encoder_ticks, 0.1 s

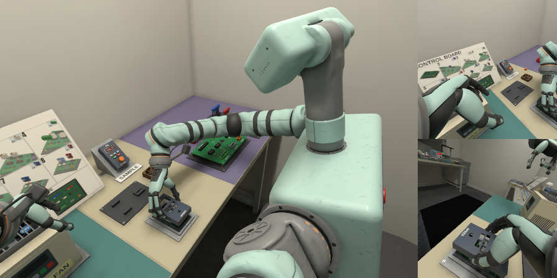R joints 85 22 -55 84 129 -87 14, 425 110 56, -47 -1 -88, -3 100 0, 52, tips 12 8 105, 17 72 105, 3 73 105. L joints 63 120 -46 112 159 -53 18, 480 332 218, -9 -52 -85, -99 17 0, 32, tips 13 -9 104, 13 -70 105, 5 -37 62. Torso joints 139. Base. Camera 94 417 564, 46 -71 -54, -85 -53 -2
3011,2302,1418,3005,3517,1055,2210,52,12,8,105,17,72,105,3,73,105,2767,3414,1530,3323,3854,1450,2250,32,13,-9,104,13,-70,105,5,-37,62,139,0,0,2048

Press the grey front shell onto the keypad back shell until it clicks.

3007,2303,1418,3005,3512,1058,2208,38,15,48,93,17,44,100,3,57,102,2767,3414,1529,3322,3854,1450,2250,32,13,-9,104,13,-70,105,5,-37,62,139,0,0,2048
